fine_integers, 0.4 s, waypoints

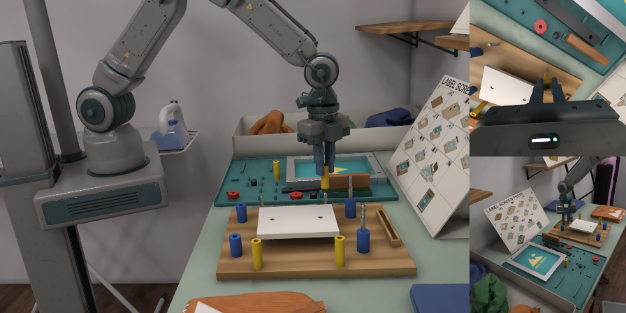R 527 -260 921, 0 0 -100, 98 21 0, 16. Base. Camera 148 -1045 1256, 20 93 -32, 96 -25 -10
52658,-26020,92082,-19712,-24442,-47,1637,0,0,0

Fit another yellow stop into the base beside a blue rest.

52658,-26013,91605,-19728,-24454,-35,32,5,0,1
